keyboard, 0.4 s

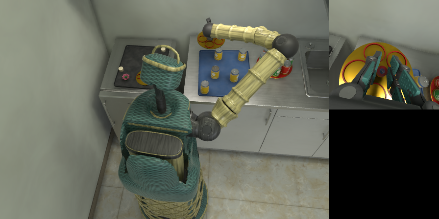R 203 1362 1474, 14 73 67, 98 0 -20, 23. Base. Camera 1602, -6 83 55, 100 8 0

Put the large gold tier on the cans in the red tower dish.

> d90 r30 s19 e7 x23
